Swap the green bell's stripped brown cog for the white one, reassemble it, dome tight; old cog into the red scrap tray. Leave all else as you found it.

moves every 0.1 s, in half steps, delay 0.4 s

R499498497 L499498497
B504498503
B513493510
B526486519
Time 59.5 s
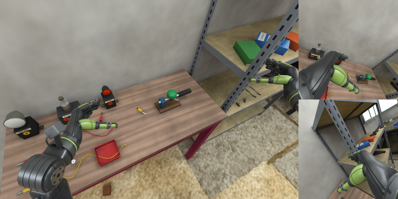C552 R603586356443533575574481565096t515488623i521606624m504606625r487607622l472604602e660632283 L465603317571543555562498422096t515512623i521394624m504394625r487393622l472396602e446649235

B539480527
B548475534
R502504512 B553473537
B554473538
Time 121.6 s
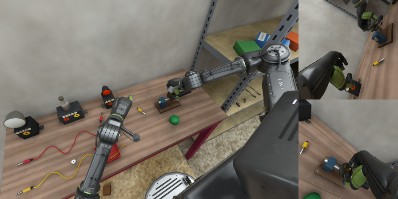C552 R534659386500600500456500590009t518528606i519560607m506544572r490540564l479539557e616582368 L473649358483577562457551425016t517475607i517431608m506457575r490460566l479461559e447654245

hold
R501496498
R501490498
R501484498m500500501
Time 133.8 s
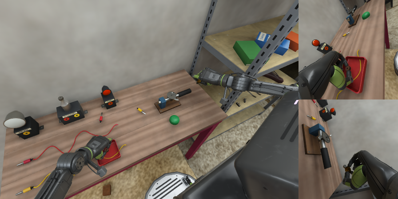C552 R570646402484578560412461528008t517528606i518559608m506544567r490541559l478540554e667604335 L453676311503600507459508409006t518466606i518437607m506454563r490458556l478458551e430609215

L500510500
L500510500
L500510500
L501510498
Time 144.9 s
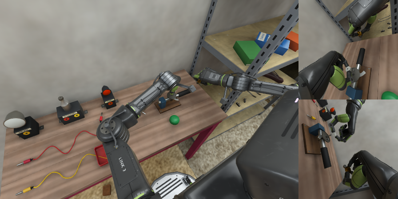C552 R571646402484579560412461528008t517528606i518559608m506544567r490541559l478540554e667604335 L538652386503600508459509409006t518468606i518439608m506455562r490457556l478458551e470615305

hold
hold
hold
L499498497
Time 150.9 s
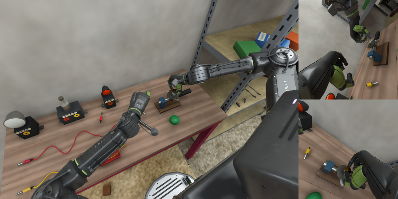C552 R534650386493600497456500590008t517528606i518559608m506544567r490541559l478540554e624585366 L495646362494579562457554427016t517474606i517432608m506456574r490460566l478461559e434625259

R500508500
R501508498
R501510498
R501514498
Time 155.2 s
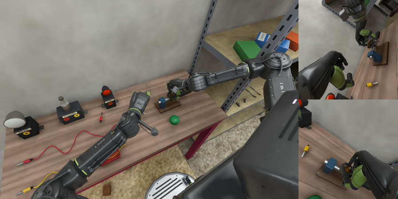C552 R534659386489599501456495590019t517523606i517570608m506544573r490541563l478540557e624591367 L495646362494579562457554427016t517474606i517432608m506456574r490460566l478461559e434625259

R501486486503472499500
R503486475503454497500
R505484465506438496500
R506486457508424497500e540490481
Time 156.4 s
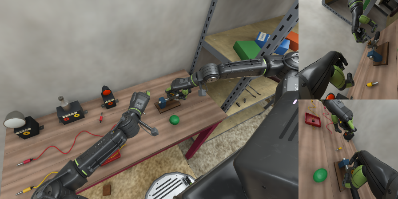C552 R535650372493600500402493520018t517524606i517570608m506544574r490540566l479539559e636587361 L495646362494579562457554427016t517474606i517432608m506456574r490460566l478461559e434625259

R504530463501412496500e440526526
R502534473501420496500e437524524
R501532481501430498500e441522520
R501526487501448498500e449516514
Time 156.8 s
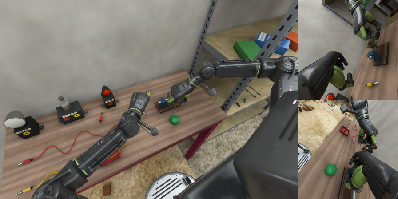C552 R537653363497600500408497462018t517524606i517570608m506544574r490540566l479539559e633593364 L495646362494579561457554427016t517474606i517432608m506456574r490460566l478461559e434625259

R501516492501466498500
R501506496500484500500
R501502498500494500500
hold
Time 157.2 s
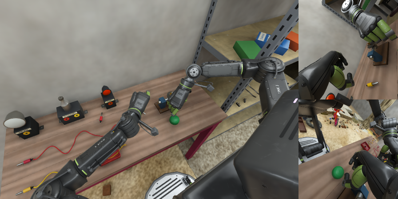C552 R538661357499600500448499414018t517524606i517570608m506544574r490540566l479539559e619599370 L495646362494579561457554427016t517474606i517432608m506456574r490460566l478461559e434625259

hold
hold
Rt501499503i500502504m500500503
Rt501491512i500512513m499503518
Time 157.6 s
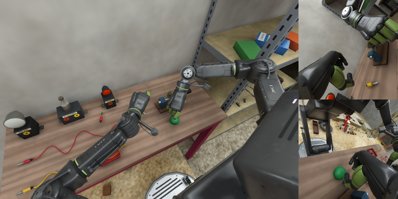C552 R538662356500600499458499409018t517524606i517570608m506544574r490540566l479539559e616600370 L495646362494579562457554427016t517474606i517432608m506456574r490460566l478461559e434625259

Rt501478517i502525517m498519539
Rt501469514i504529512m499551546
Rt500473506i505519504m501554533
Rt497485500i505508500m502543512
Rt497494498i504504499m501521500
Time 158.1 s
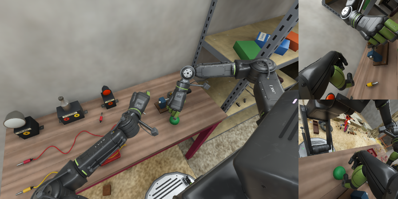C552 R538662356500600500458500409027t518519614i516578617m506544585r490540566l479539559e616600370 L495646362494579562457554427016t517474606i517432608m506456574r490460566l478461559e434625259

hold
R501500498t499505501i501498500m500498499
R501508498t500515501i500489501m500488500
R501520498t500516501i500487501m500488500
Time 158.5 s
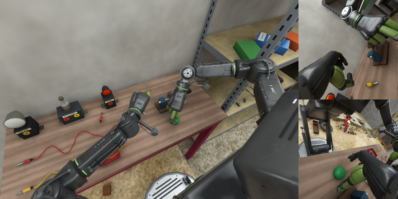C552 R538662356500600500458500409096t516489623i523603625m506603626r490540566l479539559e616599370 L495646362494579562457554427016t517474606i517432608m506456574r490460566l478461559e434625259

R500536500i500488500m500488500
R500548500t500503500i500498500m500497500
R500548500t500501500i500499500m500498500
R500538500i500498500m500497500e488512502
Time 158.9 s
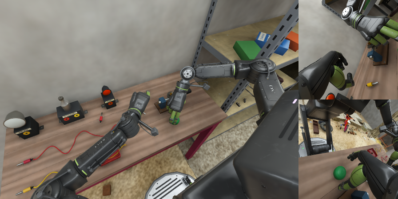C552 R538665356500600500458500409079t515501625i524595626m506596625r490540566l479539559e616601370 L495646362494579562457554427016t517474606i517432608m506456574r490460566l478461559e434625259

R500524500e496506500
R501512498
R501506496
hold
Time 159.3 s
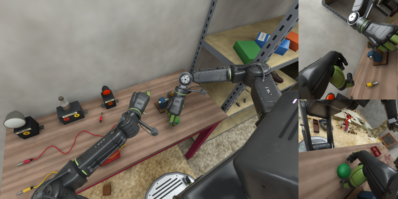C552 R537674357500600499458500409072t515505624i524591626m506591625r490540566l479539559e615605370 L495646362494579562457554427016t517474606i517432608m506456574r490460566l478461559e434625259

R501498498
hold
Rt500503500i500497500m500496500
Rt500512500i500489500m500488500
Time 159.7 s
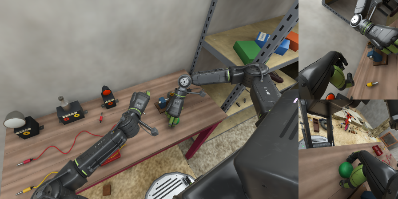C552 R537677357500600500458500409068t515505624i524588626m506588625r490540566l479539559e614606370 L495646362494579562457554427016t517474606i517432608m506456574r490460566l478461559e434625259

Rt500512500i500489500m500488500
Rt500511500i500489500m500494500
Rt500498500i500499500m501500500
Rt500505499i500498499m500497499
Rt501513498i499495499m500493498r500500497l500500498
Rt501520497i499492499m500491498
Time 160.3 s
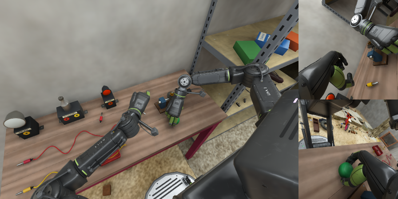C552 R537677357500600500458500409050t515513625i524579626m506578625r490540566l479539559e614606370 L495646362494579562457554427016t517474606i517432608m506456574r490460566l478461559e434625259

Ri499491499r500500497l501500497
Rt501519497i499489499m500489498r500500497
Rr500500497l501501498
Rt502519497r500500497l500500498
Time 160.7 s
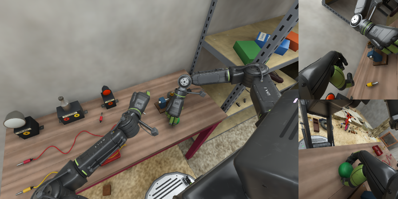C552 R537677357500600500458500409049t515514624i524578625m506578625r490540564l479539558e614606370 L495646362494579562457554427016t517474606i517432608m506456574r490460566l478461559e434625259

Rr500500497l500500498
hold
R501494498r500501497l500501498
R501486498500496500500
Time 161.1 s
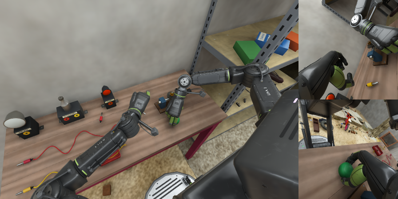C552 R537677357500600500458500409048t515514624i524577626m506577625r491540560l479540555e614606370 L495646362494579562457554427016t517474606i517432608m506456574r490460566l478461559e434625259

R499468502500482500500
R499450504500466500500r499501499l500501499
R497432512502446501500e452470507 Le499500502
R496418520500426500500e431462507
R494414536501412498500r500502499l500501499e415462503
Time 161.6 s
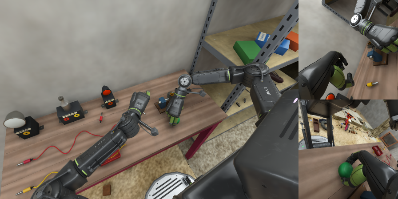C552 R538676357500600500459500409048t515514624i524577626m506577625r491540558l479540553e614606370 L495646362494579562457554427016t517474606i517432608m506456574r490460566l478461559e434625259

R492420553501406498500e406466497
R491436565500404500500e405464490
R491450576500404500500e401448483
R491472576501412498500e412456478
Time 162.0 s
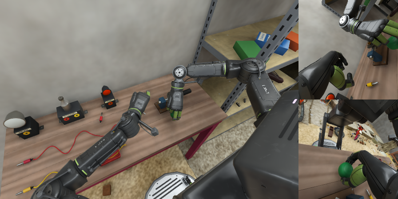C552 R537660361500600500504500400048t515514624i524577626m506577625r490541557l478541552e601598372 L495645362494579562457554427016t517474606i517432608m506456574r490460566l478461559e434624259

R491492572503422499500e429472478
R496514554503442499500e452492485
R499522534503462499500e471504493
R502522518502480501500
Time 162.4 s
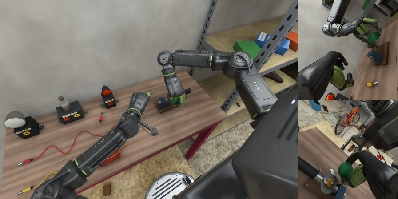C552 R535648376499600499567500426048t515514624i524577626m506577625r490543556l478542551e582589369 L495646362494579562457554427016t517474606i517432608m506456574r490460566l478461559e434625259

R502514505
R503508499
hold
hold
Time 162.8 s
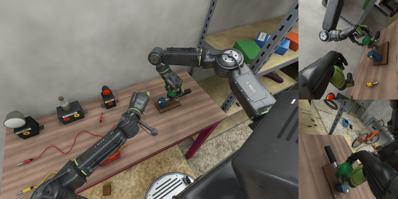C552 R533651385500600500590500456048t515514624i524577626m506577625r490543556l478542551e576589367 L495646362494579562457554427016t517474606i517432608m506456574r490460566l478461559e434625259

hold
hold
R501502496
R502506494
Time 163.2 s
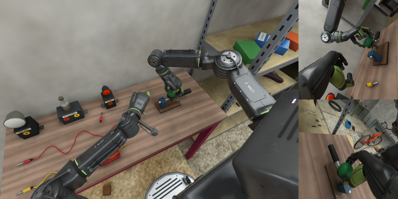C552 R533653386500600500590500457048t515514624i524577626m506577625r490543556l478542551e576589367 L495646362494579562457554427016t517474606i517432608m506456574r490460566l478461559e434625259

R502510494
R503508497
R503508499
R501506498
R501498498
hold
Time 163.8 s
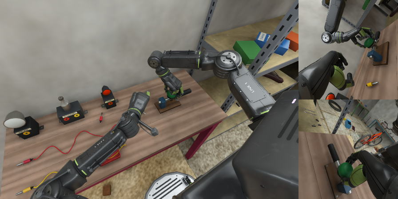C552 R533654385500600500590500457048t515514624i524577626m506577625r490543556l478542551e576590367 L495646362494579562457554427016t517474606i517432608m506456574r490460566l478461559e434625259

hold
hold
hold
hold
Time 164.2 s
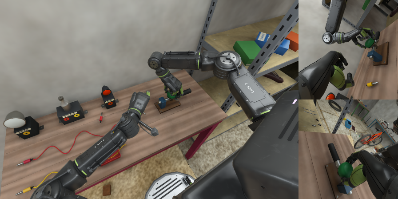C552 R534655385500600500590500457048t516514624i524577626m506577625r490543556l478542551e576590367 L495646362494579562457554427016t517474606i517432608m506456574r490460566l478461559e434625259

R500498500500528500500
R500498500500558500500t501522496i499489498
R500500500500586500500m499489497e513518505
R500500500502602501500t502522496
R500498500502610501500
R500498500499612502500e571506515
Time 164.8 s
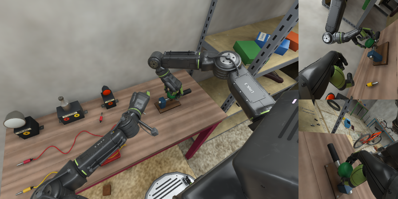C552 R534655385500600500583500445048t515515624i524578626m506577625r490543556l478542551e576592367 L495646362494579562457554427016t517474606i517432608m506456574r490460566l478461559e434625259

R500500500499612502500
R500500500500612500500e598494508
R502500501502612501500
R502500501502612501500e608482493
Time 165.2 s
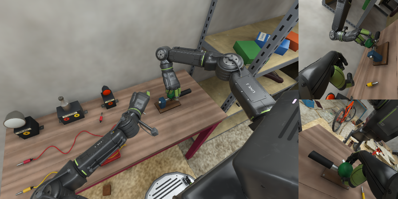C552 R533655385500600500524500403047t515515624i524578625m506577625r490543556l478542551e587595370 L495646362494579562457554427016t517474606i517432608m506456574r490460566l478461559e434625259

R502500501502612501500
R502500501502610501500e590472480
R502500501502600501500e567460477
R502500501502590501500
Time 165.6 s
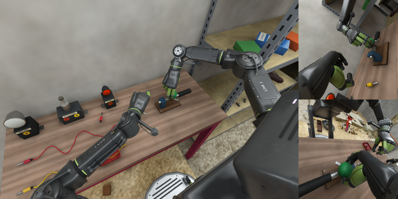C552 R533655386501600500445501417047t516515624i524578625m506577625r490543556l478542551e609592371 L495646362494579562457554427016t517474606i517432608m506456574r490460566l478461559e434625259

R502500501500580500500e519440479
R502500501500562500500
R502500501500548500500
R502500501500542500500t499522496m500490498
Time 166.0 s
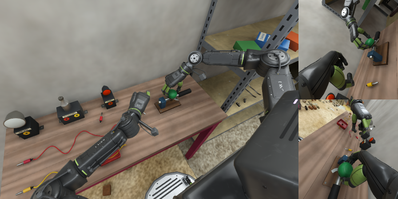C552 R533655386501600500404501471047t516515624i524578625m506576625r490543556l478542551e621587367 L495646362494579562457554427016t517474606i517432608m506456574r490460566l478461559e434625259

R503500499500542500500e470444484
R503500499501544498500e478466489
R503500499501546498500e494496500
R503500499500550500500e505520509
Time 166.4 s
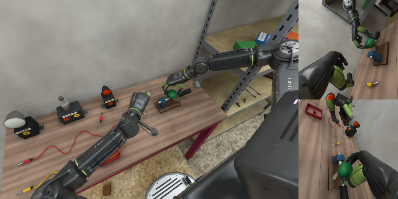C552 R533655386500600500402500518047t516515624i524578625m506576625r490543556l478542551e623575364 L495646362494579562457554427016t517474606i517432608m506456574r490460566l478461559e434625259

R502500501500554500500e507536516
R502500501500554500500e500540517
R502500501501570498500e487548523
R503500499501594498500e455550527
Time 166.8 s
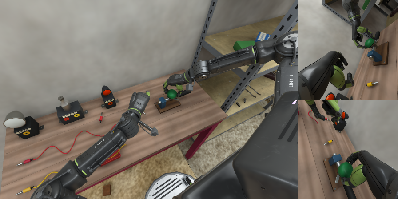C552 R533655386500600500412500548047t514515624i524578625m506577625r490543556l478542551e619567361 L495646362494579562457554427016t517474606i517432608m506456574r490460566l478461559e434625260

R503500499500610500500
R503500499500614500500t502522496m500489497e400502514
R503500499501614498500
R503500499501614498500e396506502
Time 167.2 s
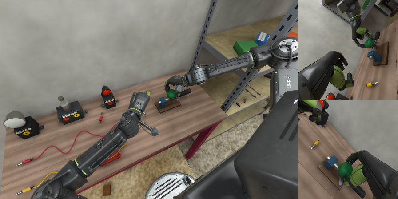C552 R534655386500600500440500580047t514515624i524577625m506577625r490543556l478542551e619576365 L495646362494579562457554427016t517474606i517432608m506456574r490460566l478461559e434625259

R503500497499614497500e401508495
R501500496498614499500e411508491
R501500496498614499500
R501500496498612499500t504523496e435520491
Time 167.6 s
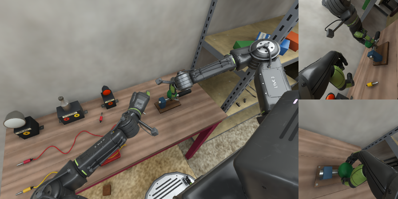C552 R534655386499600500517500599047t514514624i524577625m506576625r490543556l478542551e601579368 L495646362494579562457554427016t517474606i517432608m506456574r490460566l478461559e434624259

R501500496498600499500e446514489
R500500496500582500500e458502488
R499498497500552500500
R501498498498522499500
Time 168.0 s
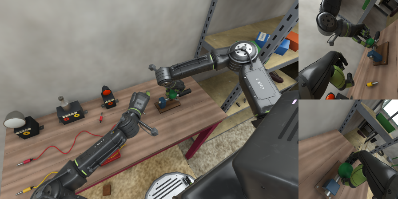C552 R534655386499600501584500554047t513514624i524577625m506576625r490543556l478542551e584581367 L495646362494579562457554427016t517474606i517432608m506456574r490460566l478461559e434625260

hold
hold
R500500500499500502500t503515498i499493499m500493498
R499500502t501503500i500498500m500498500
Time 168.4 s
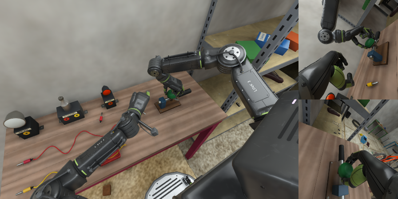C552 R534655386500600501600500498047t514514624i524577625m506576625r490543556l478542551e575582365 L495645362494579562457554427016t517474606i517432608m506456574r490460566l478461559e434625259

R499500502499498502500t500498500i500501500m500501500
R499500502500494500500t500496500i500503500m500503500e495494496
R498500499500472500500t501494500i500507500m500507500r500500501l500500501e500486496
R499498497497444501500t501494500i500508500m501509500r500498504l501498503
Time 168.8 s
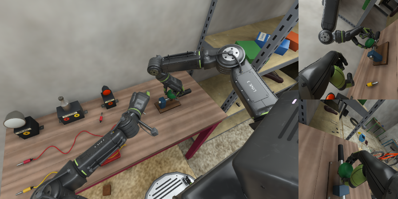C552 R534655386500600500600500496048t514514624i524577625m506577625r490543556l478542551e575582365 L495646362494579562457554427016t517474606i517432608m506456574r490460566l478461559e434625259

R501498498497416501500t501497500i500505500m501508500r500499503l501497504
R503498499500398500500t501500500m500503500r500498506l500499503e540466501
R503496499500390500500m500499500r500499505l500499502
R503496499500388500500r500500504l500500502
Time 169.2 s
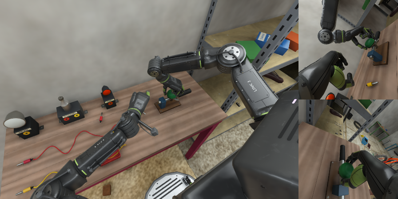C552 R533655386500600500599500510058t514509624i524582625m506582625r490543556l478542551e575581365 L495646362494579562457554427016t517474606i517432608m506456574r490460566l478461559e434625259

R501500498499388502500r500500502e588494511
R501500498499390502500r500500502l500500502
R501498498500390500500e606522510
R503498499500390500500r500500502l500500502
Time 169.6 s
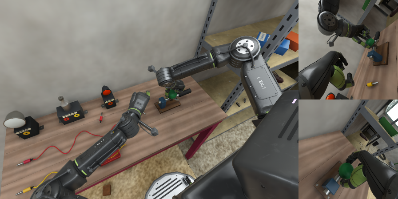C552 R534655386500600500558500582063t515508624i524586625m506586625r490541563l478540556e587574365 L495645362494579562457554427016t517474606i517432608m506456574r490460566l478461559e434625259

R503498499499390502500
R503498499499394502500
R503498499499410502500l501500501
R502498501499426502500e541502488
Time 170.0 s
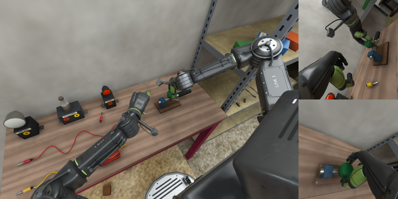C552 R533655386501600500479501598063t515508624i524586625m506586625r490541565l478540558e609577367 L495646362494579562457554427016t517474606i517432608m506456574r490460566l478461559e434625259

R500498500500434500500
R499496502502436501500l500499501
R499498502501438503500e514530503
R500498500500440500500e516556508
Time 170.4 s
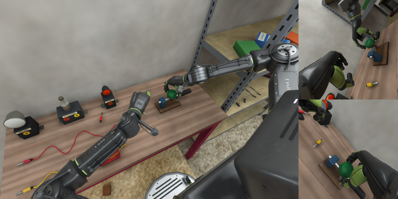C552 R534655386500600499426501567063t515508624i524586625m506586625r490541566l479540559e623580365 L495646362494579562457554427016t517474606i517432608m506456574r490460566l478461559e434625259

R501498498500438500500e508570512
R501498498500430500500e495572513
R501498498500420500500e479574515
R500498496500410500500
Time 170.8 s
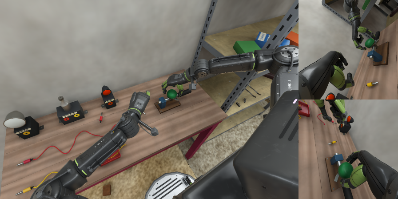C552 R533655386500600500404500527063t515508624i524586625m506586625r490541566l479539560e627582364 L495646362494579562457554427016t517474606i517432608m506456574r490460566l478461559e434625259

R499498497499400502500
R499498497501392503500
R499498497502388501500
R500498496500388500500e383500512
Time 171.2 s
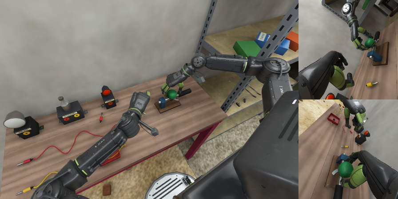C552 R534655386501600500403501474063t515508624i524586625m506586625r490541566l479539560e626597367 L495646362494579562457554427016t517474606i517432608m506456574r490460566l478461559e434625260

R500496496500386500500
R501496498503386499500e388488495
R501496498503388499500
R500496500503388499500e412474484 Le500502500
